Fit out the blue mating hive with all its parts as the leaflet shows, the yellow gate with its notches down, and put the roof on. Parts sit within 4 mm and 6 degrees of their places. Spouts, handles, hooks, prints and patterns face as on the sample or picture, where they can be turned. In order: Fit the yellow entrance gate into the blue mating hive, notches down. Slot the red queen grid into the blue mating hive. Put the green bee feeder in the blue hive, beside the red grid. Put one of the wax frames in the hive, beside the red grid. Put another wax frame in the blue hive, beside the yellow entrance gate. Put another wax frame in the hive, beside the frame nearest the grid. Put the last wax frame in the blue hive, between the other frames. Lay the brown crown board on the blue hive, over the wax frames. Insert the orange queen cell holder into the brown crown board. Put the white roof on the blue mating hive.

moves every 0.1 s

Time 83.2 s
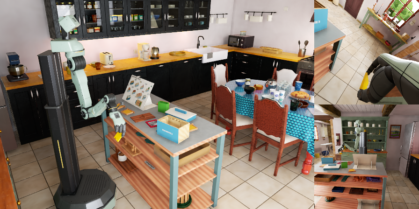C522 R431716641492599506561510421036t521518649i520593650m508554576r486551568e356703702

B504501566
B504501567
B504501566
B504501565
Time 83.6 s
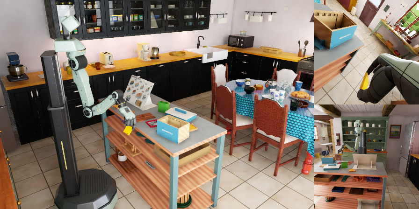C522 R445716666491599504576510435036t521518649i520593650m508554576r486551568e359703710

B504501564
B504501562
B503501559
B503501556
